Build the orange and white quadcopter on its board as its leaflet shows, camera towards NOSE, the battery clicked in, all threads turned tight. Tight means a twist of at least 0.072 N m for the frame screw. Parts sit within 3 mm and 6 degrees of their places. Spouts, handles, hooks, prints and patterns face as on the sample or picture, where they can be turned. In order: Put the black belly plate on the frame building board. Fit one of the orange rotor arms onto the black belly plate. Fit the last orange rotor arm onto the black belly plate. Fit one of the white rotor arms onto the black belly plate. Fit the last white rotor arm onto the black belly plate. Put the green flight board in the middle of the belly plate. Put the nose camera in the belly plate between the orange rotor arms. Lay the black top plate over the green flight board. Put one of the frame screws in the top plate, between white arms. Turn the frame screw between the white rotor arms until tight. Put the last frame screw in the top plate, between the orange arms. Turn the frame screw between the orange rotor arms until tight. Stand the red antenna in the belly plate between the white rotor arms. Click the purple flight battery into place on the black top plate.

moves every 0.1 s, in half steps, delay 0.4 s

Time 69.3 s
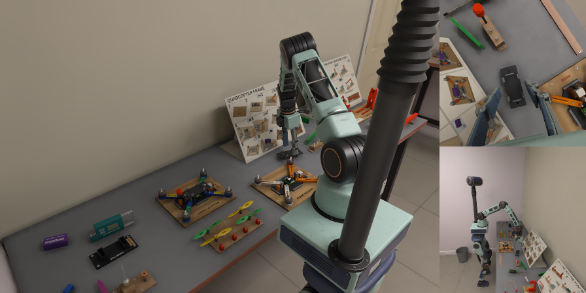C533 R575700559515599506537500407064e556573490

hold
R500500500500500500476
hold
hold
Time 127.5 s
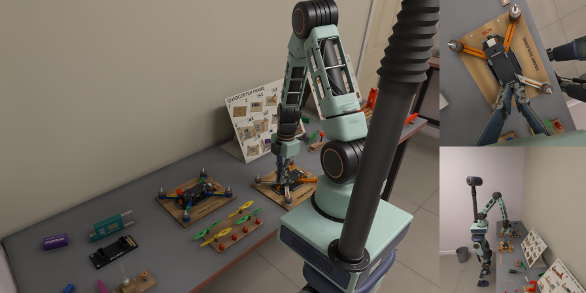C533 R555695499499600500549501413017e559544465

R502468501500502500504e495482472
R513446516
R524436536504504501500
R545450564512508502500
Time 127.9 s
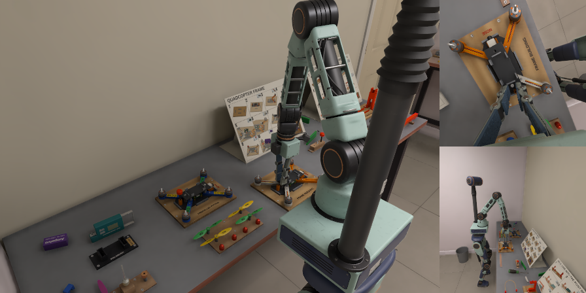C533 R555694499499600500549501413017e559543464

R563470587519514503500
R568488599529520503500
R569496601533524502500
R569500598527526502500
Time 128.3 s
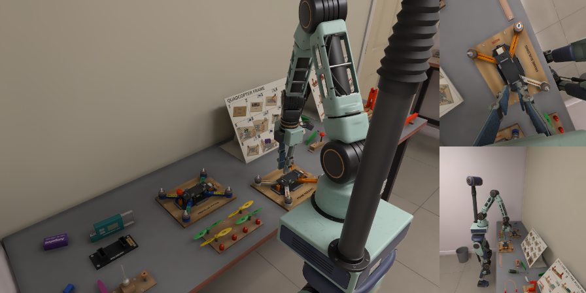C533 R561682507499600505545505411021e563538457

R571502599520528501500
R571502599512526502500e517532545
R571500599506526502500e509540552
R571500599495526503500
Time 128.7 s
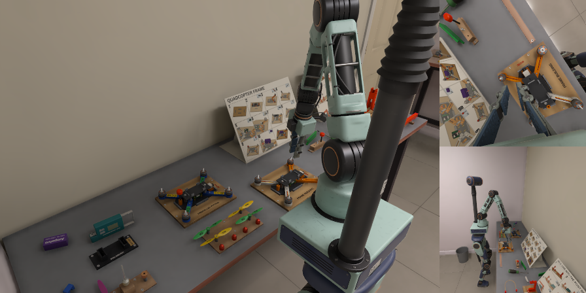C533 R576680529498597525529525407021e572540462

R569500595482526506500
R564502588476522506500
R559502582478518505500
R553506574479514503500
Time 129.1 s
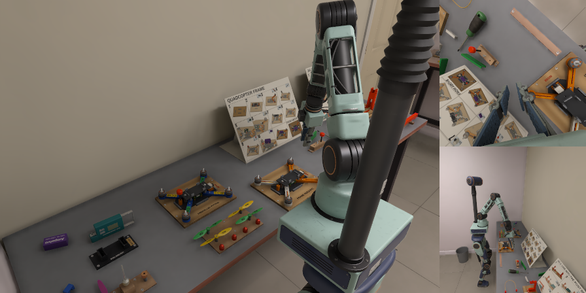C533 R591680551502596527509527404021e574549474

R545516567482510503500
R540524558485506503500
R526528538493502502500
R512526520499500502500
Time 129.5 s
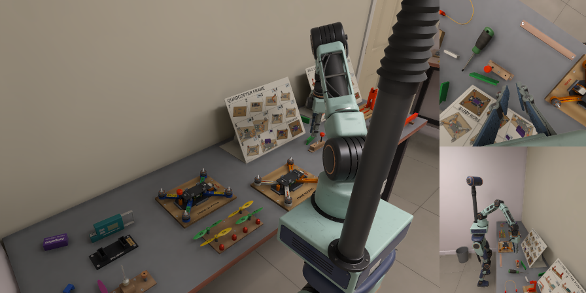C533 R603681570500600508494508401021e579570491

R502514510
hold
hold
hold
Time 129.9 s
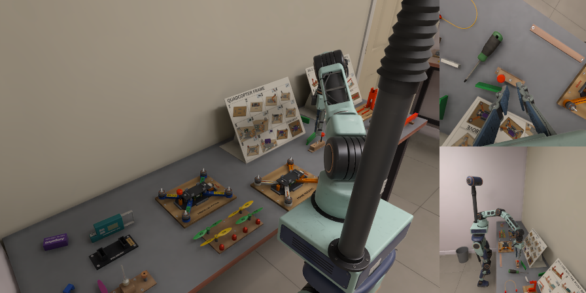C533 R610687578499600499491499400021e586589499

hold
R500502500
R500516500
R500532500
